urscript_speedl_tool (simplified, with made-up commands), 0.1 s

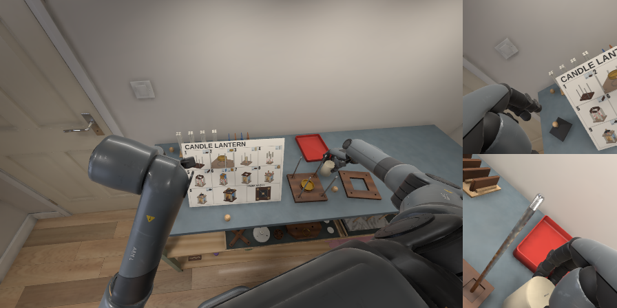R 482 730 552, 0 100 -1, -19 1 98, 43, tips 17 16 123, 26 76 125, 6 76 124, -15 69 121. L -175 408 268, 0 100 0, 35 0 -94, 96, tips 17 13 122, 29 -106 123, 6 -107 125, -18 -107 121. Base. Camera 802, 0 76 65, 100 0 0

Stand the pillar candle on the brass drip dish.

right: speedl(in_tool([0.069, 0.085, -0.226, -0.02, 0.01, -0.65]), a=5)
right: rq_move(179)
right: set_thumb([0.000, 0.000, 0.000])
right: set_index([0.000, 0.000, 0.000])
right: set_middle([0.000, 0.000, 0.000])
right: set_ring([0.000, 0.000, 0.000])
left: speedl(in_tool([0.000, 0.000, 0.000, 0.00, 0.00, 0.00]), a=5)
left: rq_move(0)
left: set_thumb([0.000, 0.000, 0.000])
left: set_index([0.000, 0.000, 0.000])
left: set_middle([0.000, 0.000, 0.000])
left: set_ring([0.000, 0.000, 0.000])
set_base([0.000, 0.000, 0.00])
